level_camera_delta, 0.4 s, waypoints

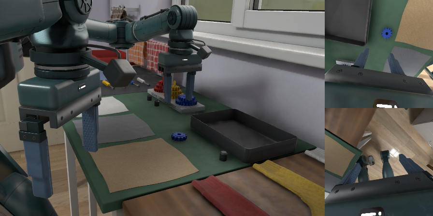R -118 197 346, 0 100 0, -23 0 -97, 110. L 52 223 764, 0 100 0, -90 0 -44, 56. Base. Camera 327, 1 32 95, 100 -3 0

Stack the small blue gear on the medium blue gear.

R500500500 L505550451499500500500
